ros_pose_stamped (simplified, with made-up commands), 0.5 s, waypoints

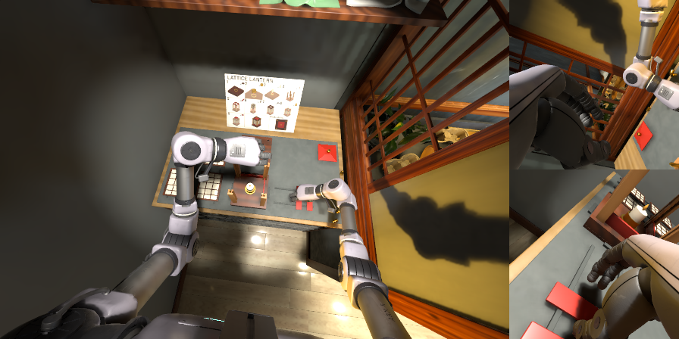R 426 -200 56, 0 0 -100, -2 100 0, 50, tips 15 14 124, 23 79 125, 5 79 125, -11 40 66, -27 38 59. L 459 28 435, 48 -34 -81, 16 94 -30, 26, tips 15 -26 124, 22 -68 125, 5 -68 125, -11 -40 66, -27 -37 59. Base. Camera 216 7 949, 36 5 -93, 13 -99 0
right_pose: {position: {x: 0.4258, y: -0.2001, z: 0.0561}, orientation: {x: 0.012, y: -1.000, z: 0.001, w: 0.002}}
right_gripper: {position: 0.0501}
right_thumb: {thumb_x: 0.0148, thumb_y: 0.0143, thumb_z: 0.1245}
right_index: {index_x: 0.0234, index_y: 0.0793, index_z: 0.1252}
right_middle: {middle_x: 0.0050, middle_y: 0.0795, middle_z: 0.1251}
right_ring: {ring_x: -0.0113, ring_y: 0.0400, ring_z: 0.0661}
right_little: {little_x: -0.0271, little_y: 0.0377, little_z: 0.0591}
left_pose: {position: {x: 0.4586, y: 0.0282, z: 0.4353}, orientation: {x: 0.040, y: 0.951, z: -0.169, w: 0.258}}
left_gripper: {position: 0.0263}
left_thumb: {thumb_x: 0.0147, thumb_y: -0.0263, thumb_z: 0.1243}
left_index: {index_x: 0.0223, index_y: -0.0675, index_z: 0.1252}
left_middle: {middle_x: 0.0050, middle_y: -0.0676, middle_z: 0.1255}
left_ring: {ring_x: -0.0113, ring_y: -0.0401, ring_z: 0.0657}
left_little: {little_x: -0.0270, little_y: -0.0375, little_z: 0.0593}
base: {forward: 0.0000, left: 0.0000, turn_left: 0.000}

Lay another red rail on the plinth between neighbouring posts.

right_pose: {position: {x: 0.4257, y: -0.2002, z: 0.0328}, orientation: {x: 0.012, y: -1.000, z: 0.001, w: 0.002}}
right_gripper: {position: 0.0385}
right_thumb: {thumb_x: 0.0148, thumb_y: 0.0203, thumb_z: 0.1245}
right_index: {index_x: 0.0233, index_y: 0.0733, index_z: 0.1252}
right_middle: {middle_x: 0.0050, middle_y: 0.0745, middle_z: 0.1251}
right_ring: {ring_x: -0.0113, ring_y: 0.0399, ring_z: 0.0662}
right_little: {little_x: -0.0276, little_y: 0.0385, little_z: 0.0579}
left_pose: {position: {x: 0.4583, y: 0.0281, z: 0.4353}, orientation: {x: 0.041, y: 0.950, z: -0.169, w: 0.259}}
left_gripper: {position: 0.0253}
left_thumb: {thumb_x: 0.0150, thumb_y: -0.0261, thumb_z: 0.1240}
left_index: {index_x: 0.0223, index_y: -0.0677, index_z: 0.1257}
left_middle: {middle_x: 0.0050, middle_y: -0.0680, middle_z: 0.1258}
left_ring: {ring_x: -0.0115, ring_y: -0.0405, ring_z: 0.0655}
left_little: {little_x: -0.0270, little_y: -0.0374, little_z: 0.0600}
base: {forward: -0.0001, left: -0.0001, turn_left: 0.001}
